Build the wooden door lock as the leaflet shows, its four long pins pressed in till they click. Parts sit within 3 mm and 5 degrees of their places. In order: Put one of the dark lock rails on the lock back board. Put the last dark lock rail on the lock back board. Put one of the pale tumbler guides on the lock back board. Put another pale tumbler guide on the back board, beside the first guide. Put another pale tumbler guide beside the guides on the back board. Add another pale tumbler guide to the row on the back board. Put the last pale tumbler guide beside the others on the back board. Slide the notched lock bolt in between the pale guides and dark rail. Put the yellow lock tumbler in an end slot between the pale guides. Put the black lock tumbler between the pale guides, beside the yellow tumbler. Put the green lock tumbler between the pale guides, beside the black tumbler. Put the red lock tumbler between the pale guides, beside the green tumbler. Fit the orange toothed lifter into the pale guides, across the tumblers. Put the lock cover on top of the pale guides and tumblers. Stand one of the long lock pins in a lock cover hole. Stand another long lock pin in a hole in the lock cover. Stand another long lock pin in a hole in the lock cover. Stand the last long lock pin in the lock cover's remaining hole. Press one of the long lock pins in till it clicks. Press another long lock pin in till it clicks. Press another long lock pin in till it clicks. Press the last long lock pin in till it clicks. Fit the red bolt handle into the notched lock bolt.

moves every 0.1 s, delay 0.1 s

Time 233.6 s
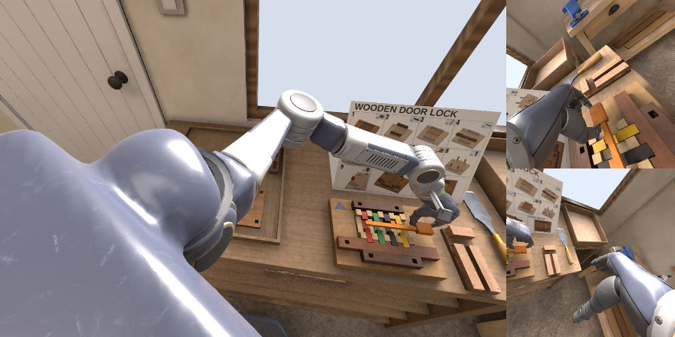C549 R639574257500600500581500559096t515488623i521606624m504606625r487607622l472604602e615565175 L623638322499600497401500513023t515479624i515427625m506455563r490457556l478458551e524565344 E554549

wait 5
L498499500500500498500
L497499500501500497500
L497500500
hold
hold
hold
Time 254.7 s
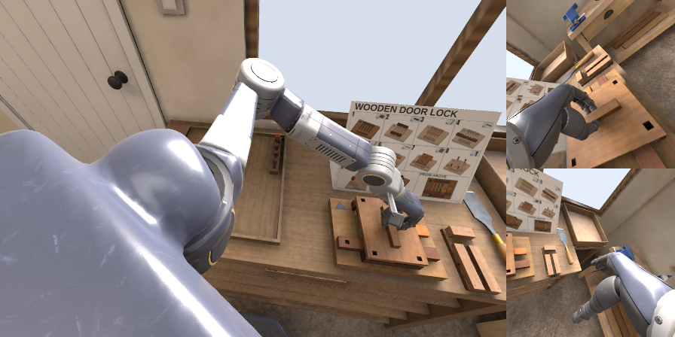C549 R639574257500600500581500559096t515488623i521606624m504606625r487607622l472604602e615565175 L599635321504600500401504513015t515469624i524439625m506439625r490458556l478458551e505554354 E554549

L498505501498500499500
L498505501
L498503500499500500500
hold
hold
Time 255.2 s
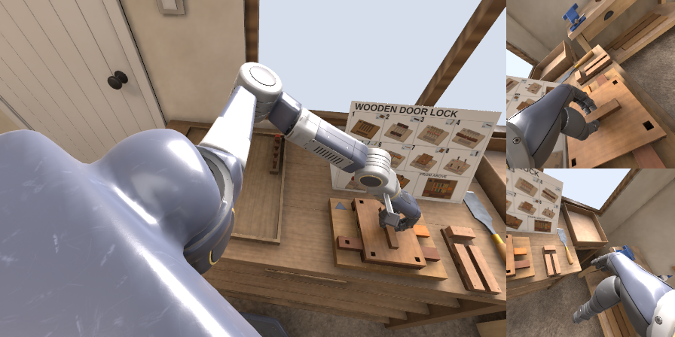C549 R639574257500600500581500559096t515488623i521606624m504606625r487607622l472604602e615565175 L599637321504600497401505513015t515469624i524439625m506439625r490458556l478458551e504556354 E554549

L499501500t501486496i499507498m499507497r500499500
Lt500495499i500502499m500502499r500499500
Lt500501500i500499500m500499500r500501500
Lt500502500i500498500m500498500r500501500
Lt500503500i500497500m500497500
Lt500503500i500497500m500497500
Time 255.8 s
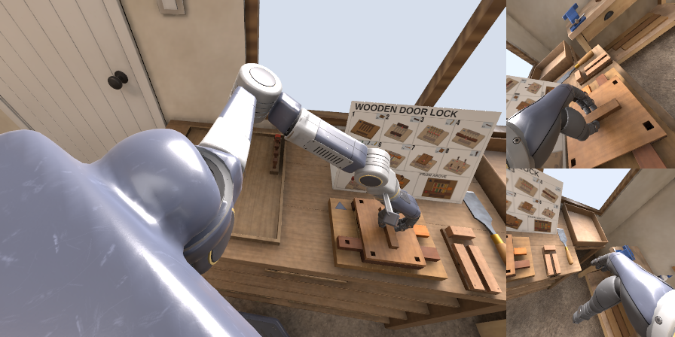C549 R639574257500600500581500559096t515488623i521606624m504606625r487607622l472604602e615565175 L599637321504600497401505513019t515471624i524437625m506437625r490458556l478458551e504557354 E554549

hold
Lt500501500i500498500m500498500r500501504l500501501
Li500498500m500498500l501502505
Lt500501500r500501507l500502504
Lr500501505l501502506
